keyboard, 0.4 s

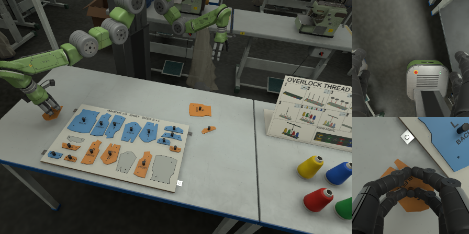R -536 753 691, 21 96 16, 61 0 -79, 0, tips 18 -4 147, 18 8 146, -18 12 146, -18 -12 146. L 336 741 1225, 15 98 -10, -53 0 -85, 126, tips 18 74 147, 18 -74 147, -18 -74 147, -18 74 147. Base. Camera 826, 4 75 66, 100 -6 0

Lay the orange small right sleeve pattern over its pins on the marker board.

R> d4 r4 s3 q2
